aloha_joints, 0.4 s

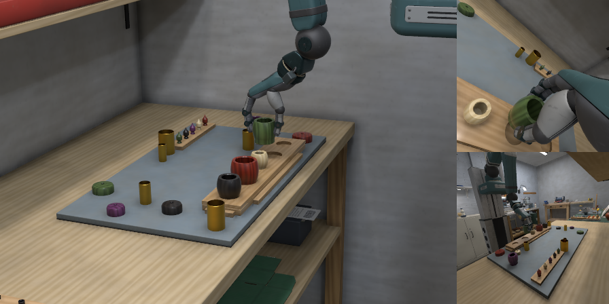R joints 13 66 125 -48 0, 462 -77 107, 0 0 -100, 97 -23 0, 48, tips 15 15 124, 24 78 126, 6 78 126. Torso joints 844. Base. Camera -90 1494 623, 36 -88 -33, -93 -37 -2
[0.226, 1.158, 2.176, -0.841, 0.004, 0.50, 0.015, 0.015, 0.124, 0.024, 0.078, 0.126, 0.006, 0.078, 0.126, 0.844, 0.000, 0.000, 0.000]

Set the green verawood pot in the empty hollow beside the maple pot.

[0.279, 1.203, 2.164, -0.874, -0.002, 0.35, 0.015, 0.025, 0.123, 0.024, 0.072, 0.125, 0.006, 0.072, 0.124, 0.844, 0.000, 0.000, 0.001]
